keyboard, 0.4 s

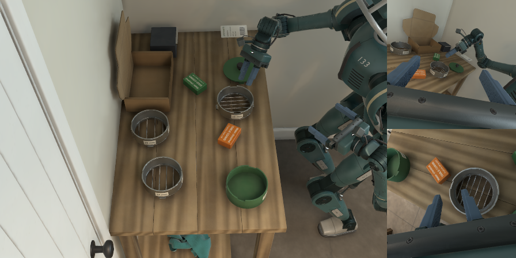R 158 1343 1242, -37 81 -46, -56 20 80, 36. L 378 1199 938, -63 7 78, 77 -13 63, 110. Base. Camera 1515, -2 80 60, 100 3 0

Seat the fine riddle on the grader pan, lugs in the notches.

R> a9 f54 s38 i10 e11 l5
